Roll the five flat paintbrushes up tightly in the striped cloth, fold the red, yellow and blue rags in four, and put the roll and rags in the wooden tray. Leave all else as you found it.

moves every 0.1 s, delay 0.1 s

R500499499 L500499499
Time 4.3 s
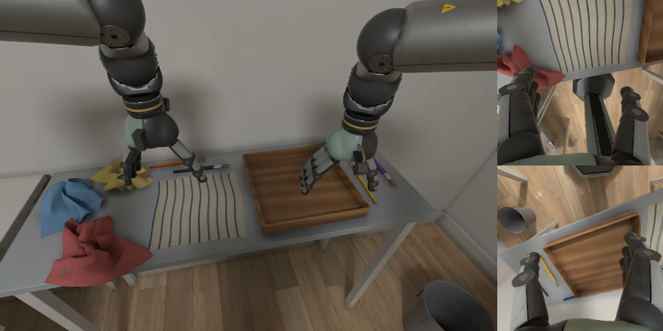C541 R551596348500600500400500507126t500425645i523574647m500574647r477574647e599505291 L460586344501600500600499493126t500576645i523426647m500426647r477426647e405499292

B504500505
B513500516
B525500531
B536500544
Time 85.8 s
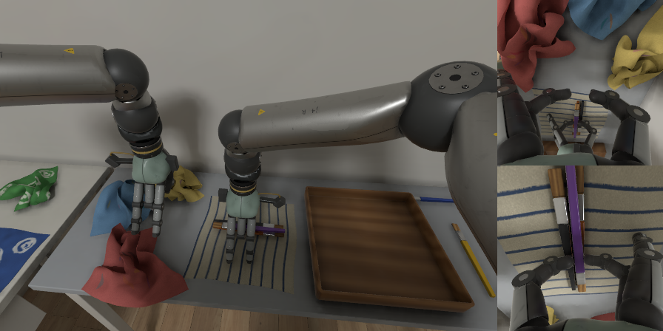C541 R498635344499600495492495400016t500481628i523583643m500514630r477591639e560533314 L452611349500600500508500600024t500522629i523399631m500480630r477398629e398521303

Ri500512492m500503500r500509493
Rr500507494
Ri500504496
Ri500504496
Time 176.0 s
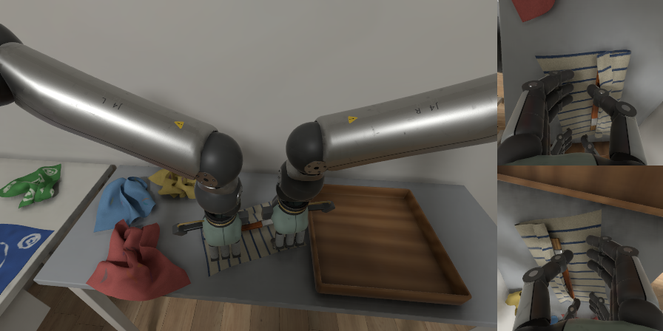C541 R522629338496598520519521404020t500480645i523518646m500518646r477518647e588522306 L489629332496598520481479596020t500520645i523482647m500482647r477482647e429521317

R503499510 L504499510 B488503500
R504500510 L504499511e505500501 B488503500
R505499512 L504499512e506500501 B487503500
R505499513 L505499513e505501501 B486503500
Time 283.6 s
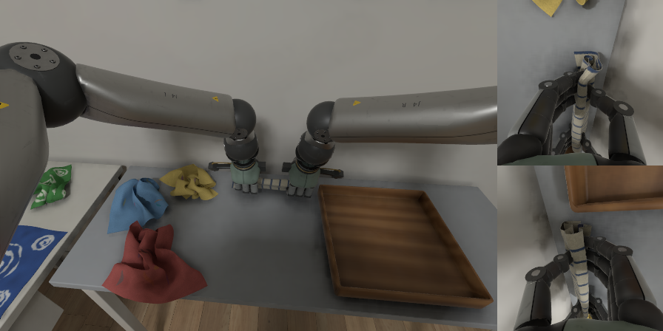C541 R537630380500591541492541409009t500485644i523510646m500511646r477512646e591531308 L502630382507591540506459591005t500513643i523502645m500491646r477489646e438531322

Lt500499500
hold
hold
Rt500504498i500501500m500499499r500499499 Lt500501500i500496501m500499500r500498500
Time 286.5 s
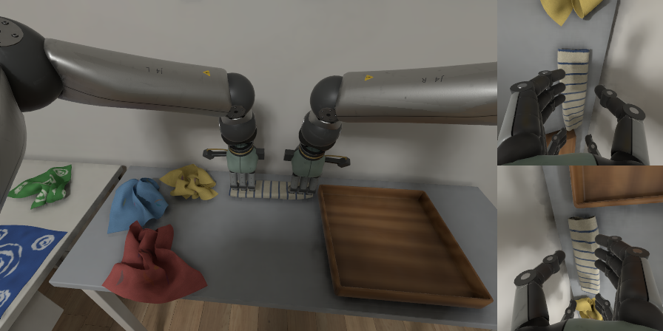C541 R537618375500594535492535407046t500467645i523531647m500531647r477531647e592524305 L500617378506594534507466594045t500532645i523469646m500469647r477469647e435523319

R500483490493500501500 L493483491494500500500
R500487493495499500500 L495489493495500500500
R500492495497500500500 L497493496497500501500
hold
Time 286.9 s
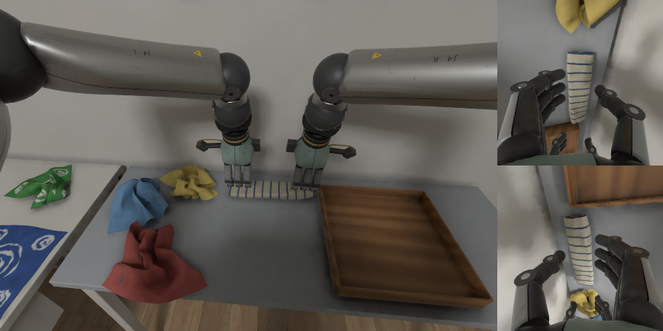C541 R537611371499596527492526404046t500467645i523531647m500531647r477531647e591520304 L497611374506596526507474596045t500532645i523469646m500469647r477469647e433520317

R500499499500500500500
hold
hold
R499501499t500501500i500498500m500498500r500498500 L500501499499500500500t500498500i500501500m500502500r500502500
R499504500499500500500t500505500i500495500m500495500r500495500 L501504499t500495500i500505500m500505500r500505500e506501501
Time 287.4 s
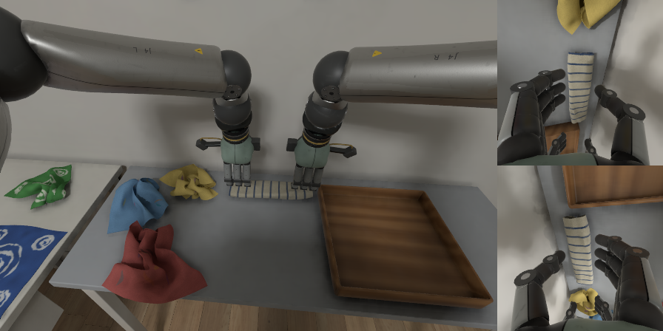C541 R537611371499597526492526404046t500467645i523531647m500531647r477531647e591519304 L497611374505597525507474596045t500532645i523469646m500469647r477469647e434519317

R500509501497500500500 L503509500498500500500t500499500i500500501m500501500r500501500
R500513502496500500500t500501500i500499500m500499500r500499500 L504512500497500501500t500495499i500502500m500502499r500503499
R499517503496500500500t500504499i500497499m500497499r500497499 L505516501496500501500t500498500m500502500r500502500
R499519503496500500500t500501500i500499500m500499500r500499500 L506518501495500501500t500497500m500502500r500502500
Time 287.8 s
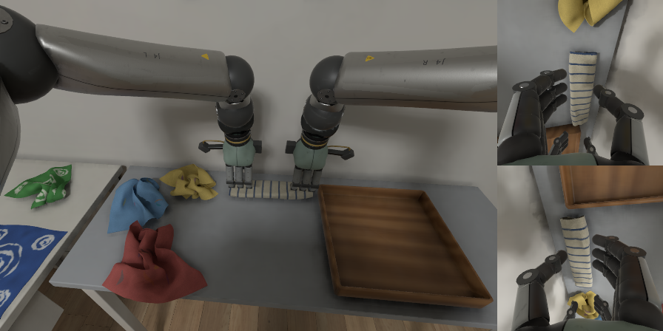C541 R537615372499597522492522403039t500471645i523527647m500527647r477527647e589522305 L498615374505597522507478597040t500530645i523471647m500472647r477472647e437521318

R499520503495500500500t500503500i500498500m500498500r500498500 L506520500495501501500t500493498i500504499m500504499r500504499
R499519503495500500500t500507498i500496499m500496499r500496499 L505518501496501501500t500499500i500501500m500500501r500501500
R499518502t500500501i500500499m500501500r500501500 L503517501497500501500t500501500i500501500m500500501
R499515501499500500500t500499501i500501500r500501500 L502515500t500503501
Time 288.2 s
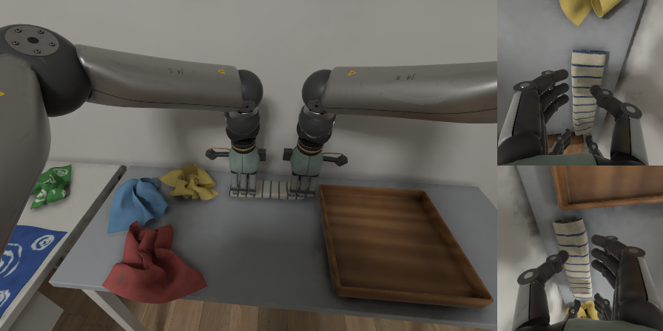C541 R536624373499599515492515401033t500474644i523525646m500524646r477525646e585527309 L501623375503599515508485599032t500525644i523474646m500475646r477475646e443526321

R500510500t500497501 L501510499
R500506499 L500506500m500500499
hold
L500500499
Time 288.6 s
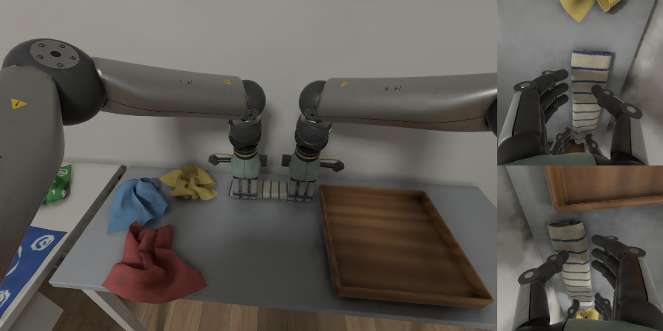C541 R536629374499599514492514401036t500473645i523526646m500526646r477525646e584531310 L501628375503599513508486599035t500527645i523474646m500474647r477474647e445530322

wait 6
L500499499
hold
L500499499
hold
R500500499
R500501499 L500501499
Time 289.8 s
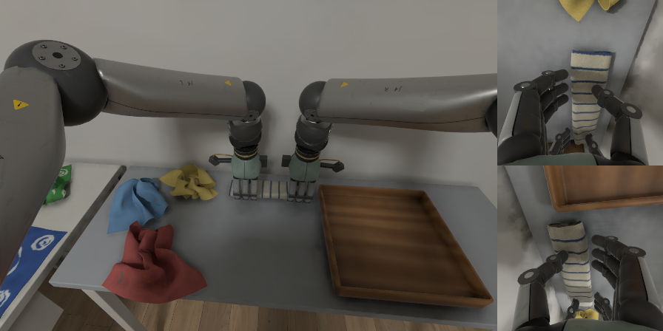C541 R536629374499599514492514401036t500472645i523526646m500526646r477525646e584531310 L502629376503599514508486599035t500527645i523474646m500474646r477474647e445530322

R500503499 L500502499
R500504500 L499504499
R500505499 L499504499
R499504499 L499504499
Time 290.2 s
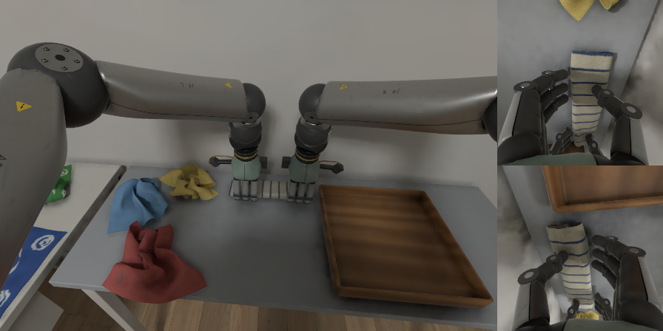C541 R536631374499599514492514401036t500472645i523526646m500526646r477525646e584532311 L501630376503599514508486599035t500527645i523474646m500474646r477474647e445531322

R500503499 L500503499
L500502499
R500501498
Rt500501500
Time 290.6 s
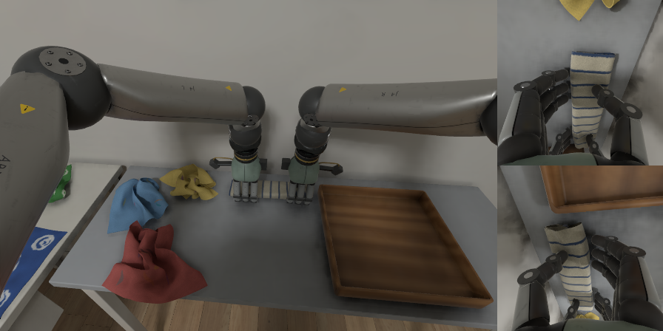C541 R536632374499599514492514401037t500472645i523526646m500526646r477525646e584532311 L501631376503599514508486599036t500528645i523474646m500474646r477474647e445532322

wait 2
Rt500504500i500497500m500497500r500497500 Lt500497500i500503500m500503500r500503500
Rt500505500i500495500m500495500r500496500 Lt500495500i500504500m500504500r500505500
Rt500505500r500496500 Li500504500m500504500r500505500
Rt500505500i500495500m500495500r500496500 Lt500495500i500504500m500504500r500505500
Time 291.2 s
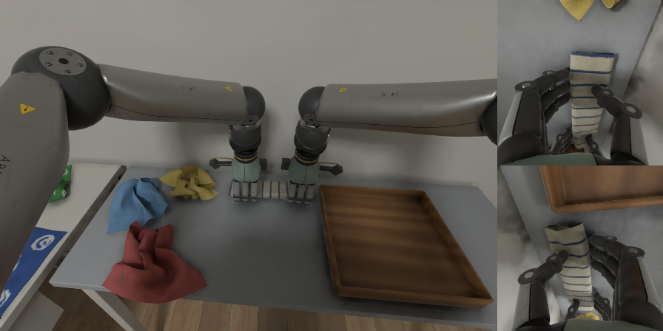C541 R536632374499599515492515401033t500473645i523524646m500524646r477523646e584532311 L501631376503599514508486599032t500526645i523476646m500476646r477476647e445532322

Rt500505500i500495500m500495500r500496500 Lt500495500i500504500m500504500r500505500
Rt500505500m500495500r500496500 Lt500495500i500504500m500504500r500505500
Rt500505500i500495500m500495500r500496500 Lt500495500i500504500m500504500r500505500
Rt500505500i500495500m500495500r500495500 Lt500495500i500504500m500504500r500505500
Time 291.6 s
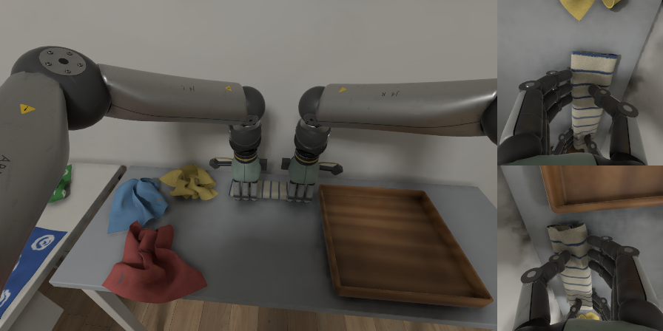C541 R536631374499599515492515401024t500477645i523518646m500518646r477519646e584532311 L501631376503599514508486599023t500521645i523480646m500481646r477482647e445532322

Rt500506500i500495500m500495500r500495500 Lt500495500i500504500m500504500r500505500
R500502498t500501500i500495500m500495500r500495500 Lt500495500i500504500m500504500r500505500
Ri500495500m500495500r500494500 Lt500495500i500504500m500504500r500505500
Ri500495500m500494500r500494500 Lt500495500i500504500m500504500r500506500
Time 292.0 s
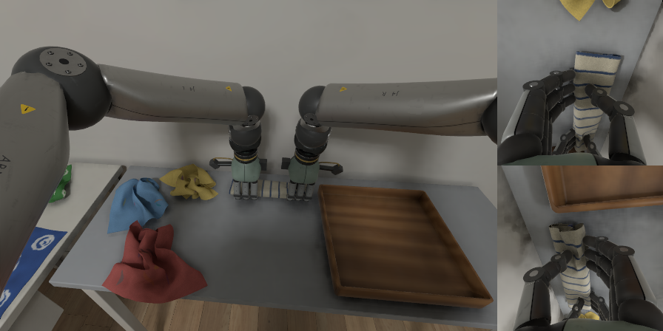C541 R536631374499599515492515401017t500479646i523512647m500513647r477515647e584532311 L501631376503599514508486599013t500516645i523485646m500485646r477487647e445532323

Ri500495500m500494499r500494499 Lt500495500i500504501m500504501r500506500
Ri500495500m500494499r500493499 Lt500495499i500504500m500504500r500506499
Rt500502499i500495500m500493499r500493499 Lt500494500i500505500m500505500r500507499
Ri500495500 Lt500494500i500506500m500506500r500507499
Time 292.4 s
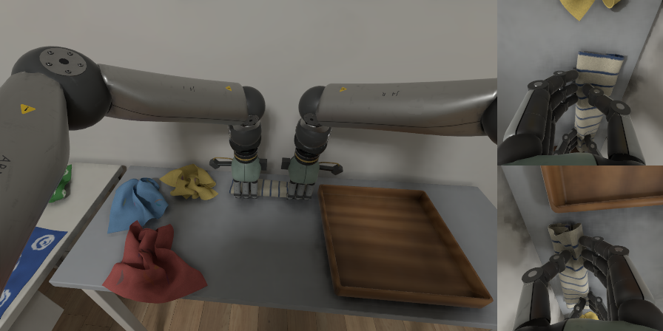C541 R536631374499599515492515401014t500477646i523507647m500509647r477511647e584532311 L501631376503599514508486599004t500512645i523489647m500490647r477492648e445532323

Ri500495500m500494500r500494500 Lt500495500i500505500m500505500r500507499
Rm500495500r500495500 Lt500494500i500506500m500506500r500502499
Rr500494500 Lt500498499i500506500m500507499
Rt500504499i500498499m500499499r500498499 Lt500495498i500502499m500503499r500504499
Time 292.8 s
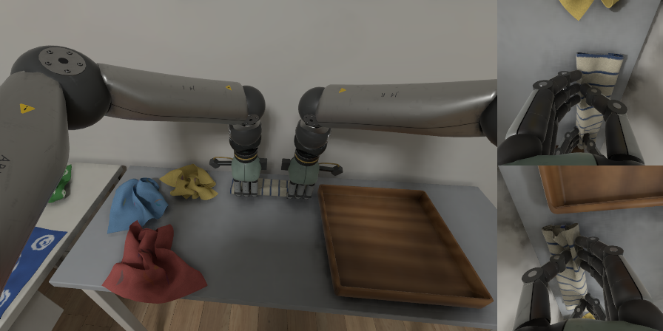C541 R536632374499599514492514401007t500478645i523501647m500502647r477505647e584533311 L502631376503599514508486599000t500509646i523494647m500494648r477495648e445532322

Rt500507498i500497498m500497498r500497497 Lt500491496i500504498m500505497r500506498
Rt500510497i500496498m500497498r500496497 Lt500489495i500504497m500506497r500507498
Rm500496498r500495497 Lt500491496m500505497r500505498
Rt500509497 Li500502499
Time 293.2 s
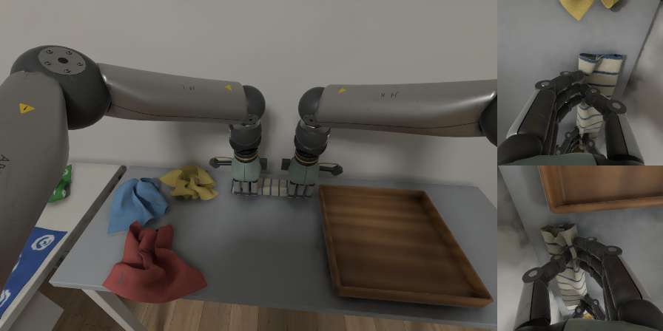C541 R536632374499599514492514401005t500479645i523499645m500502647r477504647e584533311 L502631376503599514508486599000t500507646i523497646m500495647r477498647e445532322

Rt500505499i500500501m500497499r500496499 Lm500505498
R500500500
R500500500499500499500i500501500r500497499 L499502500
hold
